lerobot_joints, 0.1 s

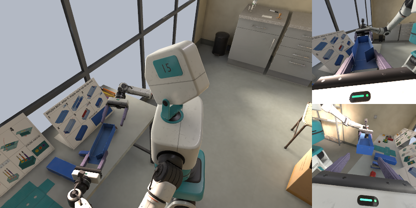R joints 23 42 -12 97 -64 82 -68, 441 -138 990, 0 96 -28, 100 0 1, 110. L joints 38 55 -50 99 -36 55 -86, 439 78 990, 2 -99 -14, -100 -2 0, 72. Torso joints 364. Base. Camera 30 614 1919, 13 -71 -69, -98 -18 0
{"right_j1.pos": 22.7, "right_j2.pos": 41.6, "right_j3.pos": -12.4, "right_j4.pos": 96.5, "right_j5.pos": -64.0, "right_j6.pos": 82.2, "right_j7.pos": -68.2, "right_grip.pos": 86, "left_j1.pos": 38.0, "left_j2.pos": 55.1, "left_j3.pos": -50.2, "left_j4.pos": 98.9, "left_j5.pos": -36.2, "left_j6.pos": 55.0, "left_j7.pos": -86.2, "left_grip.pos": 56, "t1.pos": 363.6, "forward.pos": 0.0, "left.pos": 0.0, "turn_left.pos": 0.0}

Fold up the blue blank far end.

{"right_j1.pos": 22.6, "right_j2.pos": 41.6, "right_j3.pos": -12.4, "right_j4.pos": 96.6, "right_j5.pos": -63.9, "right_j6.pos": 82.1, "right_j7.pos": -68.1, "right_grip.pos": 86, "left_j1.pos": 38.0, "left_j2.pos": 55.1, "left_j3.pos": -50.3, "left_j4.pos": 99.1, "left_j5.pos": -36.5, "left_j6.pos": 54.6, "left_j7.pos": -86.3, "left_grip.pos": 50, "t1.pos": 363.5, "forward.pos": 0.0, "left.pos": 0.0, "turn_left.pos": 0.0}
